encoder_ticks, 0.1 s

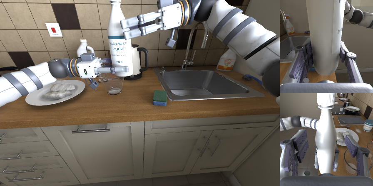R joints 110 27 113 61 -35 -69 -51, 470 2 316, -1 97 -23, 100 1 2, 80. L joints 96 39 98 74 -5 -58 -85, 472 22 201, -4 -100 3, -100 4 -2, 47. Torso joints 442. Camera 92 -6 321, 85 -6 -53, -7 -100 0
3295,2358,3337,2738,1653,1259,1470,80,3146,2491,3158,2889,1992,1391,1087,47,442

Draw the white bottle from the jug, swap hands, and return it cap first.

3283,2433,3361,2777,1663,1215,1476,80,3159,2489,3151,2882,1997,1393,1118,36,443
